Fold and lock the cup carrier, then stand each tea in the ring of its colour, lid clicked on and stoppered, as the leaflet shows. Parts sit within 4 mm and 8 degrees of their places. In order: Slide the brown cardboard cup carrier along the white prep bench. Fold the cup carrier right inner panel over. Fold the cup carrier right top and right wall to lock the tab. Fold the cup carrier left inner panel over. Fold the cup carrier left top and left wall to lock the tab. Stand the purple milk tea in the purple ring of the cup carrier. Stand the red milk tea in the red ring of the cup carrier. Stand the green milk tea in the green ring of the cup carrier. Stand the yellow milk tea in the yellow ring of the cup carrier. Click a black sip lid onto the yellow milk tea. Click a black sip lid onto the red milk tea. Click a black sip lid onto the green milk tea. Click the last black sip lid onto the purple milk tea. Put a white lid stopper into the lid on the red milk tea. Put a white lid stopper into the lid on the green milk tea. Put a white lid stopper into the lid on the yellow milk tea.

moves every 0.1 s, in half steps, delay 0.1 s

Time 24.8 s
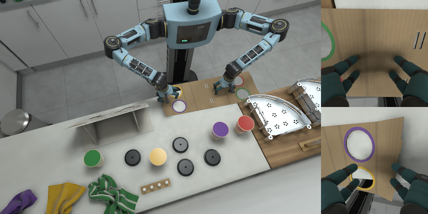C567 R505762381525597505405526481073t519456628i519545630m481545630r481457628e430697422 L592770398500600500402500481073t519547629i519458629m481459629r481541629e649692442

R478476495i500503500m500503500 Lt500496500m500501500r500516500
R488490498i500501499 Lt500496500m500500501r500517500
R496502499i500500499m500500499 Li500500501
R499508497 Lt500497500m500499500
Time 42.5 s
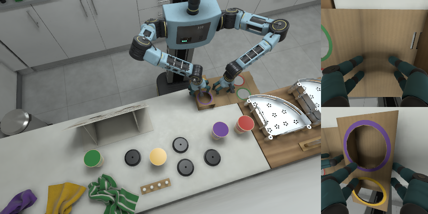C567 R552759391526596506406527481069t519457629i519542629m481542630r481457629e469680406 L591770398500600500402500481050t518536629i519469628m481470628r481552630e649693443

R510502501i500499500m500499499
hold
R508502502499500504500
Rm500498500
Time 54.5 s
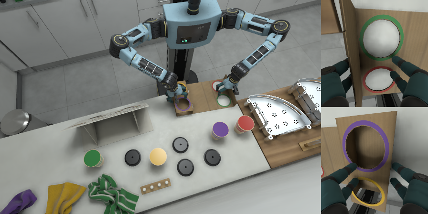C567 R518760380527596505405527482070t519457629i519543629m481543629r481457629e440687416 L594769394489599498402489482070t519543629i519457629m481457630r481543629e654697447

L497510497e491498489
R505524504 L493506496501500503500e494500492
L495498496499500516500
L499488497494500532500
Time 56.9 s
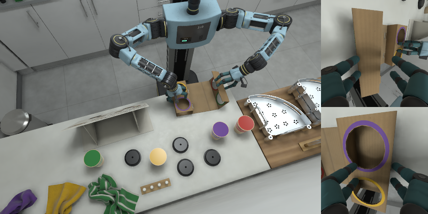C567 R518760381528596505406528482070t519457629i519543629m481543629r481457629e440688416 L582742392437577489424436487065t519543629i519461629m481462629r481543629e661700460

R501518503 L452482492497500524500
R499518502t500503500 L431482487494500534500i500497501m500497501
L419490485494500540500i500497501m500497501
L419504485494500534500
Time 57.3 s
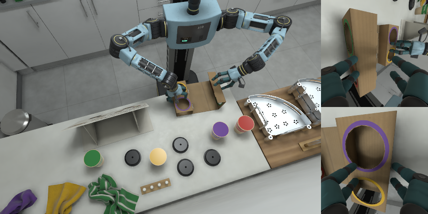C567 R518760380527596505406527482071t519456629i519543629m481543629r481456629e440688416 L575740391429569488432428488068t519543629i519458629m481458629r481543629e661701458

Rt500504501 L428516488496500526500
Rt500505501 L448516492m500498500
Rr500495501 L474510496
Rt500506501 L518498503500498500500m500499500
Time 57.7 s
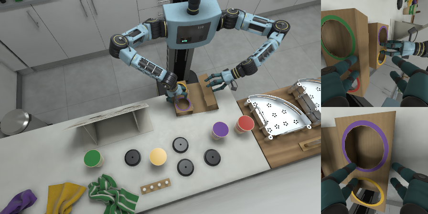C567 R518760380527596505405527482072t519455629i519543629m481543629r481455629e440688416 L564741389421560487441420490070t519543629i519456630m481456630r481543629e659704454

L559492512500498494500e516492536
Rt500507500r500496500 L593500518501500490500m500501499
L613514520502500486500
Rt500508500r500497500 L619526522504500480500i500501499
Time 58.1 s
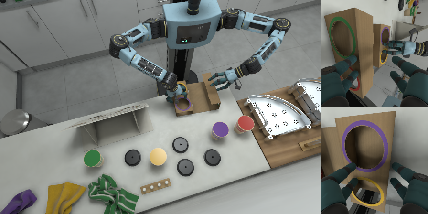C567 R518760380527596505405527482072t519455629i519543629m481543629r481455629e440688416 L572741390423562486439421489071t519543629i519456630m481456629r481543629e661703457

L619528520507500471500m500501500
L613526520508502461500
L603522517509502457500
Rr500497501 L576516513507500464500
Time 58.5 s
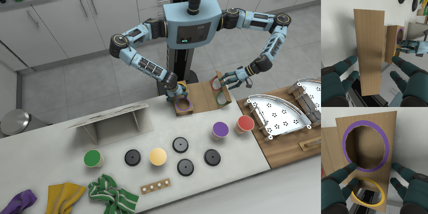C567 R518760380527596505405527482071t519456629i519543629m481543629r481456629e440688416 L590745393432573488429431487070t519543629i519457629m481457629r481543629e664704467

Rt500508501 L546510508
hold
hold
hold
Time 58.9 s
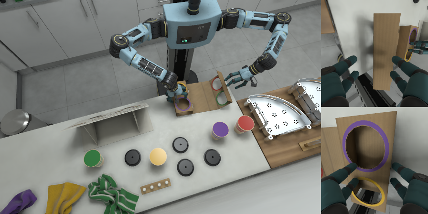C567 R518760380527596505405527482070t519456629i519543629m481543629r481456629e440688416 L598747395442580489421441486070t519543629i519457629m481457629r481543629e664704469

Rr500497501
L506504500501502496500
Rt500508501 L536526505502502486500
L565554507504502474500
L566574510504502474500
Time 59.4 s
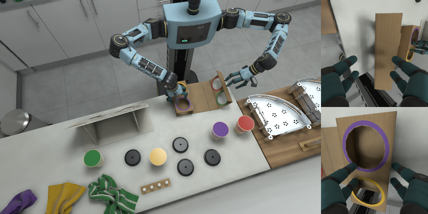C567 R518760380527596505405527482071t519456629i519543629m481543629r481456629e440688416 L599748395443582490419443486070t519543629i519457629m481457629r481543629e664703469

Rr500498501 L546582506m500499500e501504504
L506574500501500498500e501508498
Rt500508501 L472560496498500512500
L452538492497500522500
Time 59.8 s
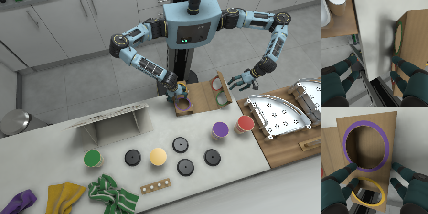C567 R518760380527596504405527482070t519457629i519543629m481543629r481457629e440687416 L607759396452587492414451486070t519543629i519457629m481457629r481543629e665705470

L446518492496500528500
L447502490495498530500
L446496492494498532500
Rr500498501 L446494492495498530500
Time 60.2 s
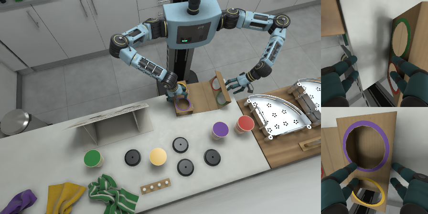C567 R518760380527596504405527482070t519457630i519543629m481543629r481457629e440688416 L600764395441580491421441487070t519543629i519457629m481457629r481543629e664707468

Rt500509500 L446494492495500530500
L447492490495500530500t500501500
L445492489493500529500t500501501
L438498489494500532500
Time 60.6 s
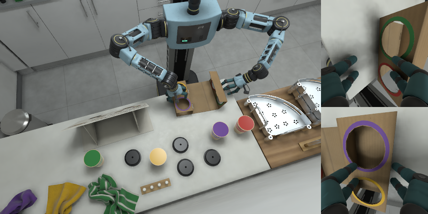C567 R518760380527596504405527482070t519457630i519543629m481543629r481457630e440688416 L591762393430570489431429488069t519543629i519457629m481457629r481543629e664709466

L432502489494500534500
Rt500508500 L432506489495500530500
L438506489495500524500
L450504491t500502500
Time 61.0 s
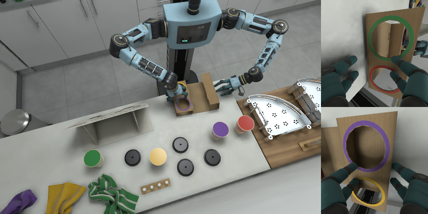C567 R518760380527596505405527482070t519457629i519543629m481543629r481457630e440688416 L581762392419557487444418490069t519542630i519457629m481457629r481543629e663712463

L460502494
L472500496
L478496497
Rr500497500 L482492497501500498500e497486489
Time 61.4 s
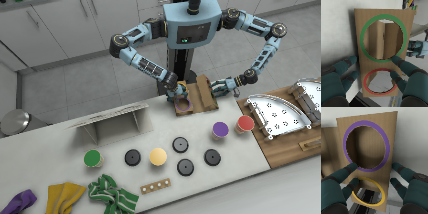C567 R518760380527596505405527482070t519457629i519543629m481543629r481457630e440688416 L575762390416552486449414492070t519543630i519457629m481457629r481543629e662714460

L480486496502500494500e495480484
L470482495502500486500i500502501m500502501
Rt499507500 L458480493505500478500
L452482493506500468500t500501499i500505501m500505500
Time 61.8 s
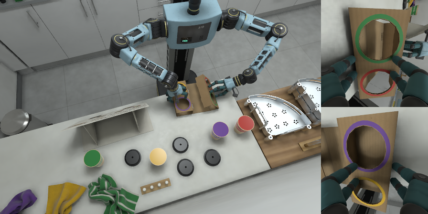C567 R519760381526596504405527482069t519458629i519543629m481543629r481458629e440688416 L573761390417554486447416491074t519544630i519454628m481453629r481543629e661712458

Rt499506500 L452486492508500461500i500506501m500506500
Rr500496501 L460490494508500454500t500500499i500506501m500506500
Rt500507501 L464492493507500450500t500499500
L464494493507500450500i500505500m500505500
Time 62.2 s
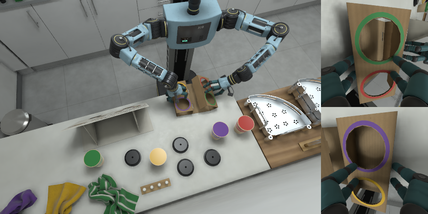C567 R518760380526596504405527482070t518457629i519543629m481543629r481457629e440687416 L566759389428568489433427488073t519545629i519455629m481455629r481543629e657704450

L466496494507500450500i500505500m500505500
L466500494507500450500t500498500
L469502492507498450500r500499501
L471504493506498454500e416440447
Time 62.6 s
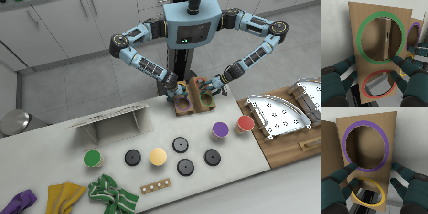C567 R518760380526596504405527482070t519456629i519543629m481543629r481456629e440687416 L562758388448585492416447486071t519544629i519457630m481457629r481543629e647693440

L475504494506498462500t500499501i500504500e423450457
Rr500497502 L482502497504500474500m500503501e446466473
Lr500499500
R501518503r500498502 L496500499500500494500i500503500
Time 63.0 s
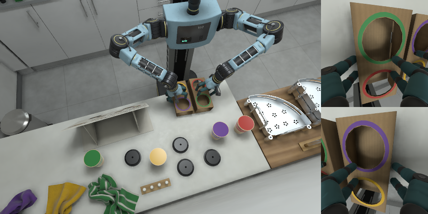C567 R518760380527596504405527482071t519456629i519543629m481543629r481456629e440688416 L558759388467594495407467484069t519543629i519458630m481458629r481543630e636686433

hold
Rt500509501 Lm500502500
Rr500498501
Rr500498501 Lt500500499i500502500
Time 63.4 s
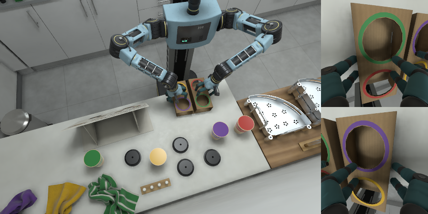C567 R518760380527596505405527482070t519457630i519543629m481543629r481457630e440688416 L557759388470595495406469484069t519543630i519458630m481458630r481543630e634685432

L501502498501500498500r500500499
L498502499501500496500m500501499
Rt500508500
Rr500498500 L496502499499500496500
L498502499500500494500t500500501m500501500
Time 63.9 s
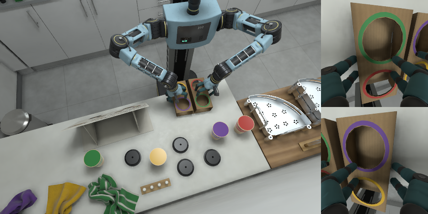C567 R518760380527596505405527482070t519457630i519543629m481543629r481457630e440688416 L557759388471596495406471484069t519543629i519458630m481458629r481543629e633684432

L498502499500500494500i500501499
L496502499502500492500
hold
L494502498502500494500m500500501r500500501
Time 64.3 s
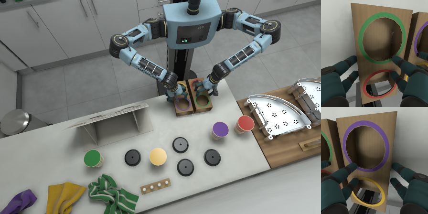C567 R518760380527596504405527482070t519457629i519543629m481543629r481457629e440688416 L557759388474597496405474484069t519543630i519458629m481458629r481543629e632684431

L492502498502500494500i500501500m500500501
Rt500509500 Lm500501500
Rr500498501 Lm500501500
hold
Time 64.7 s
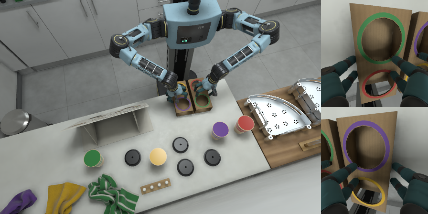C567 R518760380527596504405527482070t519457629i519543629m481543629r481457629e440688416 L556759387476597496404476484070t519543630i519457629m481456630r481543630e630683430

Li500502501
hold
Rt499508500 Lm500502500
Lt500500499m500502499r500500499
L498506499i500503500
Rt500507500 L498510499m500503499
L498514499t500501500
L498516499m500503500
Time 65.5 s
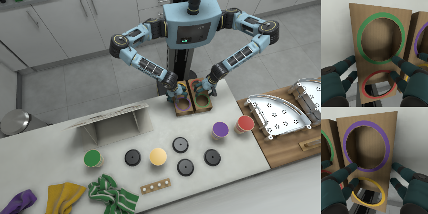C567 R519760380527596505405527482070t518457629i519543629m481543629r481457629e440688416 L556760387477597496404476484071t519543629i519456629m481456629r481543629e629683430

L498518499t500500501i500504500
L498518499501500498500r500499501
Rr500497501 L498518499
Lm500503501
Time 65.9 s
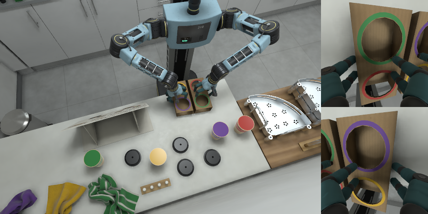C567 R519760381526596505405527482069t519457629i519543629m481543629r481457629e441688416 L556760387476597495404475484071t519544629i519457629m481457629r481544628e630684430

R499512502500502508500 L498512499t500499501r500498501
R500506500t500507501 L497506497
R495506490499502510500 L491504489r500497501
R489504476498498512500r500496501 L484504478502498494500t500498501r500497501
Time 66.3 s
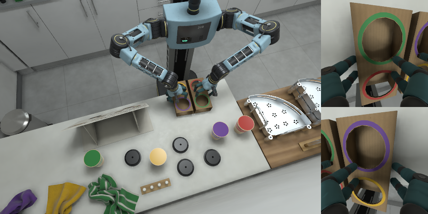C567 R519760381526596505405526483069t519458629i519543629m481543629r481458629e441687416 L556760387475597495405475484071t518544629i519457629m481457629r481545629e630684430

R479504458498496514500e523490486 L474506463501494496500r500497501
R472506443500494515500t500505500e526492483 L467506450501492496500
R468506434500494515500t500504500r500500499 L463506443501492496500
R466506429500494515500t500503500r500502499 L462508440501492496500r500497501
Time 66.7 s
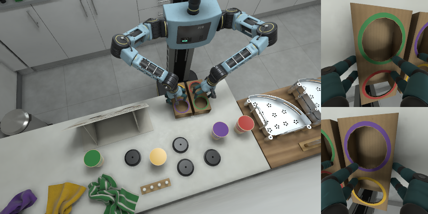C567 R516759376522598504404522481067t518460630i519543629m481543629r481455630e443686414 L553760383476597495405475482071t518544629i519457629m481457629r481544629e626684428

R466506429497492516500t500502500 L463508438501492496500
R466504429497492516500t500502501 L463508438501492498500r500496500
R466504429497492516500t500501501r500501500 L463508438501492498500t501498500
R467504429497494516500t501501501 L463508438499490497500
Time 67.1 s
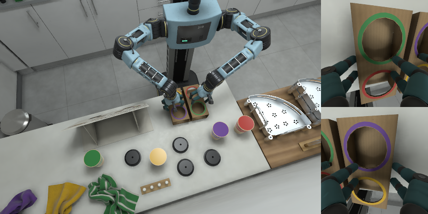C567 R511758365516599504404517476068t518459629i519543629m481543629r481456629e446687412 L548760374476597495405476478070t518544630i519457629m481457629r481544630e618687423

R471506437498494514500 L467508446t501498500
R477506447498496512500 L472508456499492496500
R484508464497496510500t500501500 L480508471t500498501
Rt501500500
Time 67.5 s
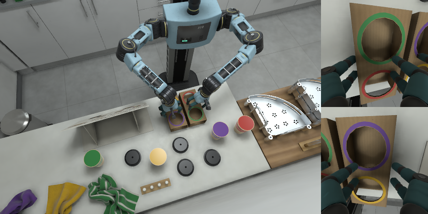C567 R507758355511599503404511473068t519459630i519543629m481543629r481457629e451688409 L543760365477597494406476475070t519543629i519457629m481456630r481543629e610690420

R494510492498500506500 L494508492
L497508497501500498500
R499510497t500499501 Lt500498500
Lm500504499
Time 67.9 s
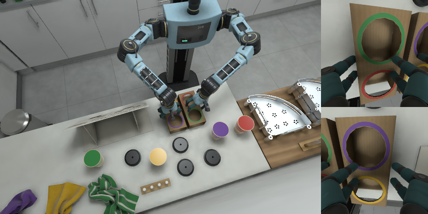C567 R506758353509600502405509472069t519458629i519543629m481543629r481456629e452688408 L542760364477597493407476473070t519543630i519456629m481456630r481543629e608691420

Rt500493503i500506502m500506502r500495502 Lt500505502i500498503m500498502r500504503
R500508500t501489503i500508502m500508502r500492502 L500508500t500508502i500495503m500495502r500508503
R503508503t501488502 L501508503t500510502i500494503m500494503r500509503
R503508505t501488500 L503506505t500507501i500495501m500495501r500509501
R503506505t501492499i500501500r500499500 L505502506t500505500i500497499r500507500
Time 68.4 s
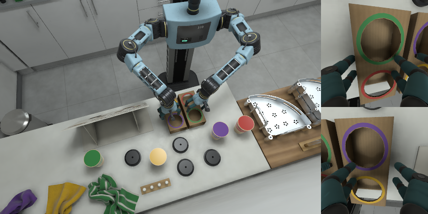C567 R505757353509600502404509472082t519451632i519550631m481550631r481450631e451688408 L542760363477597493407476473082t519550632i519452632m481452631r481548632e608691420

R501500504t500496499i500498500m500497500r500503500e509492499 L505498506t500502500i500500499m500502500r500501500
R497496503t499510501i500484501m500484501r500516501 L505492506t500487500i500519500m500520500r500480500
R493488502t499523500i500468498m500467498r500532498 L507486504t500471498i500540495m500541494r500458494
R489478501t500532498i500458492m500458492r500544493 L513478506t500461494i500554486m500554484r500443484
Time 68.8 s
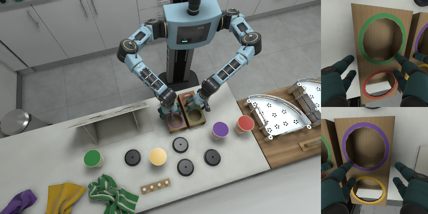C567 R506758353509600502404509472086t519446631i519548632m481547631r481450631e452687409 L542759364477597494407476473083t519552632i519452632m481453632r481550632e609691420

R488468498t500520498i500473495m500473495r500530495 L517470507t500476496i500537490m500538489r500460489
R490462499t500486499i500518499m500519499r500478500 L517462507t500491497i500522492m500523488r500481490
R492456500t500476500i500527499m500529499r500464503 L516458509t500536502i500468499m500468500r500545504
R489458501t500479500i500531498m500531498 L520460510t500539501i500457499m500457500r500560505
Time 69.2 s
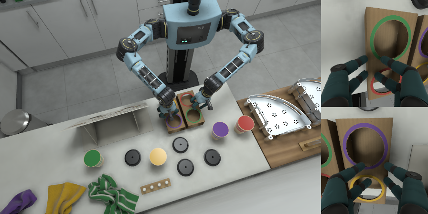C567 R503754352507600502404507472043t519470631i519529631m481530631r481482629e451686410 L545755364477597494407476473023t519521628i519481630m481481629r481506623e612688421

R489470501i500514499m500514499 L520472508t500528501i500463502m500462504r500544505
Ri500501500m500501500 L513484506t500506499i500486499m500486499r500515499
Li500500501m500500501r500498500
Rr500499500 Li500502501m500502501
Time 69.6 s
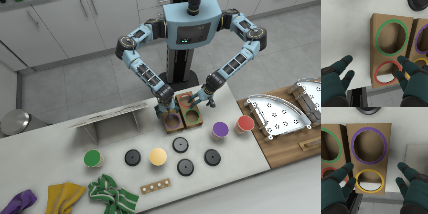C567 R502749352508600502404508472089t519449631i519555630m481555630r481450631e450684411 L547751365478597494406477473091t519554631i519447631m481447631r481555630e614686423

Rm500498500 Lt500498501
Li500501500m500501500
Ri500499500m500499500
hold
hold
R501498504 L503498505
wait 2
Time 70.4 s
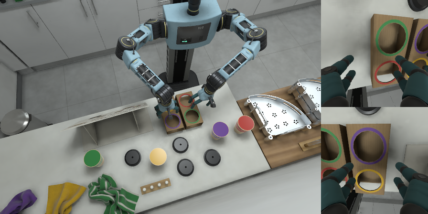C567 R501748352507600502404508472086t519449631i519551631m481552631r481449631e450684411 L548750365478597494406477473085t519551632i519449631m481449631r481552631e614686423

hold
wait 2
Lt500503500i500498500m500497500r500502501
Lt500508500i500493500m500493500r500506501
Lt500512500i500488500m500488500r500511501
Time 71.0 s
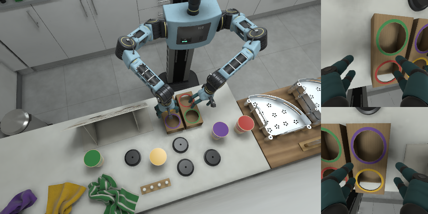C567 R501748352507600502404508472086t519449631i519551631m481552631r481449631e450684411 L548750366478597494406477473088t519552632i519448631m481448631r481553631e614686423

Lt500512500i500487500m500487500r500512500
hold
hold
hold
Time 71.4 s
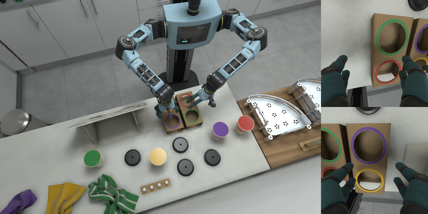C567 R501748352507600502404508472086t519449631i519551631m481552631r481449631e450684411 L548750366478597494406477473112t519566632i519435631m481434631r481565631e614686423

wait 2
Rt500498501i500502501m500502501r500498501
Rt500493501i500507501m500507501r500493501
Rt500488501i500512501m500511501r500488501
Rt500488500i500512500m500512500r500487500
Rt500492499i500509499r500491499
hold
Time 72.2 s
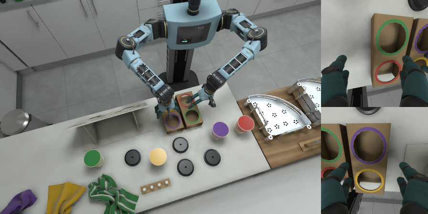C567 R501748352507600502404508472108t519437632i519562632m481561632r481438632e450684411 L548750366478597494406477473112t519566632i519434631m481434631r481566631e614686423

hold
hold
R496484511496498499500 L503488497495506496500t500495500i500505500m500505500r500495500
R493464523490496499500 L509476486487514494500
R481440548480490496500e443476549 L518460462474524488500
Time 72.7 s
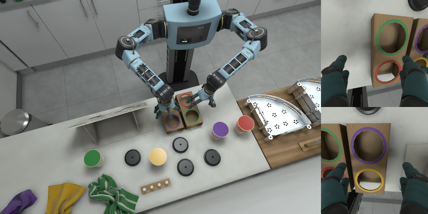C567 R501748352507600502404508472112t519434631i519566631m481566631r481434631e449684411 L548750365478597494406477474112t519565632i519435632m481435631r481565631e614685423

R467422573474488496500e416478576 L532452439463534484500t500498500i500505501m500505501r500495501
R451412596468484494500e393492601 L542450417453542481500t500486503i500523504m500523504r500477504
R441408609464482493500 L551452403449546482500t500495501i500509502m500509502r500491502
R433410615463478491500 L557456396446548485500t500485502i500523502m500523502r500477502e515500505
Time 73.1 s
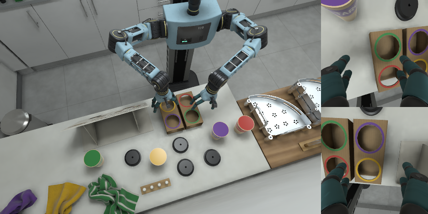C567 R497738361510599490406506466112t519434631i519566631m481566631r481434631e438681421 L551744357483597481402481492098t519558632i519444633m481443633r481556633e613683424

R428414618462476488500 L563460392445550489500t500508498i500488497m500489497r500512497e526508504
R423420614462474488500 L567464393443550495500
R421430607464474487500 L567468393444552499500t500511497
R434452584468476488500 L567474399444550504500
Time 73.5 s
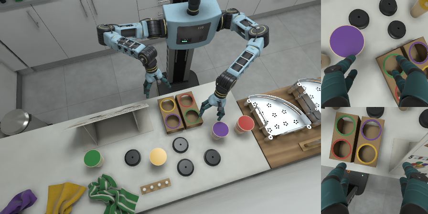C567 R486724377518594471411503454112t519434631i519566631m481566631r481434631e420692441 L560737340481590460403489522092t519556633i519448634m481448633r481552633e616684424

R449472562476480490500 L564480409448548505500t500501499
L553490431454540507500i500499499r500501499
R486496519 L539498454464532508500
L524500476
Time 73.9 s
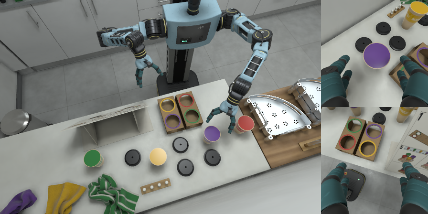C567 R477718388528587459417500445112t519434631i519566631m481566631r481434631e414711454 L568734326467576445412497548104t519560631i519440632m481441632r481560631e623691424

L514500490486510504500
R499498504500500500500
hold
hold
